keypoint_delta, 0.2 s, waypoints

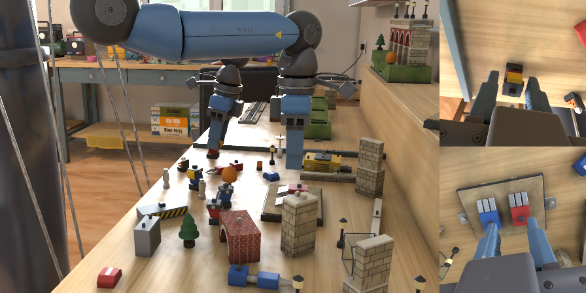R 137 249 750, 1 100 -1, 20 1 98, 37. L -10 296 1030, -20 98 6, -30 0 -96, 37. Base. Camera 1138, 0 29 96, 100 0 0

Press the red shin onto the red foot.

R464488471497499500499499500 L499507499512501536490501466 B500500500
